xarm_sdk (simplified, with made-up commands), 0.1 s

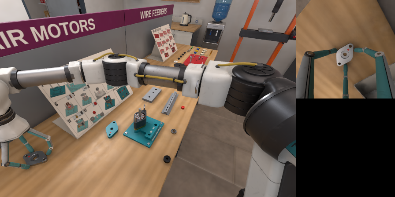R 707 -290 863, 0 0 -100, -25 -97 0, 67, tips 0 -39 199, 35 20 199, -35 20 199. Base. Camera 329 43 1377, -12 -79 -61, -99 12 4
arm.set_servo_cartesian([707.2, -290.1, 862.7, -179.9, 0.2, -14.7])
arm.set_gripper_position(325)
arm.move_thumb(0.0, -39.1, 199.3)
arm.move_index(34.8, 19.9, 199.5)
arm.move_middle(-35.0, 20.1, 199.4)
base.move(0.0, 0.0, 0.0)

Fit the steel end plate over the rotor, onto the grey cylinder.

arm.set_servo_cartesian([707.2, -290.1, 862.3, -179.9, 0.2, -14.7])
arm.set_gripper_position(304)
arm.move_thumb(0.0, -37.7, 199.3)
arm.move_index(33.4, 18.7, 199.4)
arm.move_middle(-33.4, 19.4, 199.4)
base.move(0.0, 0.1, 0.0)
